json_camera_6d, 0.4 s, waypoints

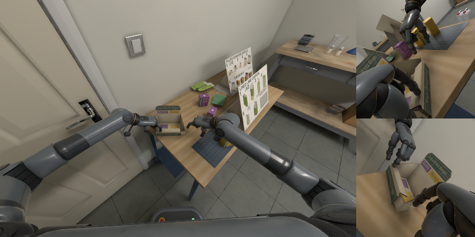R 103 70 709, -20 53 82, -79 -58 18, 51, tips 17 0 124, 28 93 125, 6 43 74, -13 40 67. L -138 75 711, 17 60 78, -92 38 -9, 24, tips 16 -18 124, 26 -74 125, 6 -44 75, -13 -41 67. Base. Camera 638, 0 -67 -75
{"right": {"position": [0.103, 0.070, 0.709], "rotation": [-0.576, 0.614, -0.540, -0.792, -0.582, 0.183], "gripper": 0.051, "thumb": [0.017, 0.000, 0.124], "index": [0.028, 0.093, 0.125], "middle": [0.006, 0.043, 0.074], "ring": [-0.013, 0.040, 0.067]}, "left": {"position": [-0.138, 0.075, 0.711], "rotation": [0.354, 0.699, -0.621, -0.920, 0.382, -0.094], "gripper": 0.024, "thumb": [0.016, -0.018, 0.124], "index": [0.026, -0.074, 0.125], "middle": [0.006, -0.044, 0.075], "ring": [-0.013, -0.041, 0.067]}, "base": [0.000, 0.000, 0.000]}

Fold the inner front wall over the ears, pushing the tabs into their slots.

{"right": {"position": [0.099, 0.075, 0.720], "rotation": [-0.575, 0.613, -0.542, -0.791, -0.586, 0.177], "gripper": 0.041, "thumb": [0.017, 0.007, 0.124], "index": [0.027, 0.085, 0.125], "middle": [0.006, 0.043, 0.074], "ring": [-0.013, 0.040, 0.067]}, "left": {"position": [-0.139, 0.084, 0.719], "rotation": [0.352, 0.697, -0.625, -0.924, 0.365, -0.114], "gripper": 0.025, "thumb": [0.017, -0.018, 0.124], "index": [0.026, -0.076, 0.125], "middle": [0.006, -0.044, 0.074], "ring": [-0.013, -0.041, 0.067]}, "base": [0.000, 0.000, 0.000]}
